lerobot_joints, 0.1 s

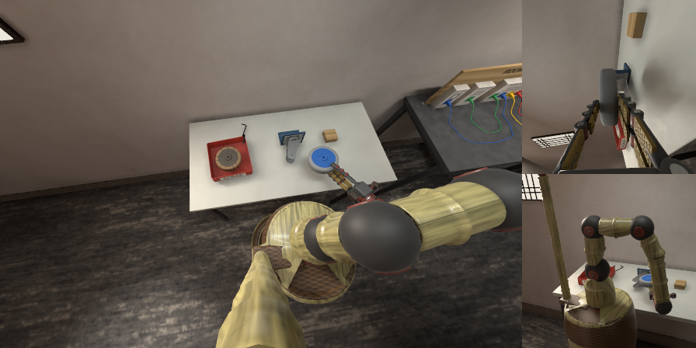R joints 76 2 77 94 -112 -84 -83, 335 -165 971, 82 56 -16, -13 -8 -99, 38. Torso joints 264. Camera 29 186 1730, 36 -1 -93, -3 -100 0
{"j1.pos": 76.3, "j2.pos": 1.6, "j3.pos": 77.5, "j4.pos": 93.7, "j5.pos": -111.5, "j6.pos": -83.7, "j7.pos": -83.0, "grip.pos": 29, "t1.pos": 263.9}

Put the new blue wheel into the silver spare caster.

{"j1.pos": 79.9, "j2.pos": 8.4, "j3.pos": 79.5, "j4.pos": 88.4, "j5.pos": -121.0, "j6.pos": -86.1, "j7.pos": -86.6, "grip.pos": 0, "t1.pos": 264.0}
